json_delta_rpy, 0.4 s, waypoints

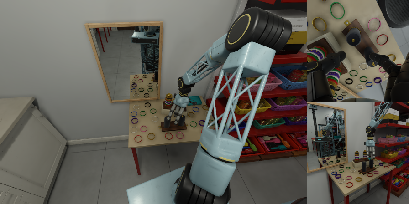R 577 -242 179, -1 1 -100, -58 82 1, 60, tips 0 -43 169, 30 125 157, 0 41 173, -30 125 157. Base. Camera 16 175 956, 66 -24 -71, -34 -94 0

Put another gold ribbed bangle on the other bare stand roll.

{"arm": {"position": {"x": 8.6, "y": 101.8, "z": 5.2}, "rotation": {"roll": 0.2, "pitch": 0.3, "yaw": 0.1}, "grip": 0.35, "thumb": {"thumb_x": 0.0, "thumb_y": -0.3, "thumb_z": -2.6}, "index": {"index_x": 0.0, "index_y": 0.3, "index_z": -0.1}, "middle": {"middle_x": 0.0, "middle_y": 0.0, "middle_z": -3.1}, "ring": {"ring_x": 0.0, "ring_y": 0.3, "ring_z": -0.1}}}
